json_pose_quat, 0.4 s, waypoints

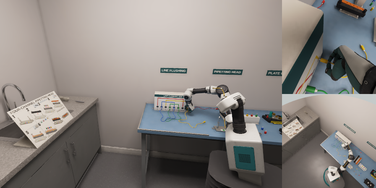R 486 -533 40, 45 -20 -87, -88 -28 -39, 0, tips 17 36 107, 19 54 108, 7 44 68, -10 42 60, -21 41 54. Base. Camera 256 927 746, 45 -82 -34, -88 -48 0
{"arm": {"position": [0.486, -0.533, 0.040], "rotation": [0.063, -0.760, 0.598, -0.246], "gripper": 0.000, "thumb": [0.017, 0.036, 0.107], "index": [0.019, 0.054, 0.108], "middle": [0.007, 0.044, 0.068], "ring": [-0.010, 0.042, 0.060], "little": [-0.021, 0.041, 0.054]}, "base": [0.000, 0.000, 0.000]}

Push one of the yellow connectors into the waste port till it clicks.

{"arm": {"position": [0.488, -0.535, 0.040], "rotation": [0.023, -0.742, 0.598, -0.300], "gripper": 0.001, "thumb": [0.018, 0.041, 0.105], "index": [0.020, 0.048, 0.105], "middle": [0.007, 0.044, 0.065], "ring": [-0.010, 0.043, 0.057], "little": [-0.021, 0.041, 0.053]}}
